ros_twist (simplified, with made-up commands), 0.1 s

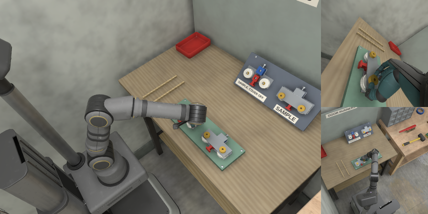R 435 -112 40, 0 0 -100, 50 87 0, 11, tips 14 23 90, 14 56 91, 6 37 60. Base. Camera 102 -608 891, 25 59 -77, 80 -57 -17

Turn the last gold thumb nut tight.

twist: {linear: {x: 0.000, y: 0.000, z: 0.000}, angular: {x: 0.02, y: 0.08, z: -1.34}}
gripper: {position: 0.000}
thumb: {thumb_x: 0.002, thumb_y: 0.013, thumb_z: -0.010}
index: {index_x: 0.001, index_y: -0.019, index_z: -0.010}
middle: {middle_x: 0.000, middle_y: 0.001, middle_z: -0.017}
cmd_vel: {linear: {x: 0.000, y: 0.000}, angular: {z: 0.00}}
